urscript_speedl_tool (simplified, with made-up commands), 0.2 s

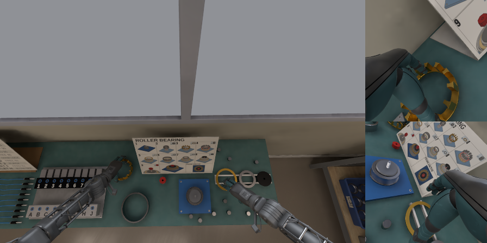R 251 889 -40, -1 100 0, -72 -1 70, 96, tips 15 -12 123, 21 106 124, 4 106 125, -13 107 122. L -356 997 82, 0 100 0, -27 0 -96, 96, tips 16 19 119, 21 -94 128, 4 -114 123, -12 -99 122. Base. Head 0 69. Camera 1030, 0 93 36, 100 0 0

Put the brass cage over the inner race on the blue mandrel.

right: speedl(in_tool([0.000, 0.000, 0.000, 0.00, 0.00, 0.00]), a=5)
right: rq_move(0)
right: set_thumb([0.000, 0.000, 0.000])
right: set_index([0.000, 0.000, 0.000])
right: set_middle([0.000, 0.000, 0.000])
right: set_ring([0.000, 0.000, 0.000])
left: speedl(in_tool([0.047, -0.002, -0.203, 0.01, 0.00, 0.23]), a=5)
left: rq_move(7)
left: set_thumb([0.000, 0.000, 0.000])
left: set_index([0.000, 0.000, 0.000])
left: set_middle([0.000, -0.005, 0.001])
left: set_ring([0.000, 0.000, 0.000])
set_base([0.000, 0.000, 0.00])
set_head([0.00, 0.00])
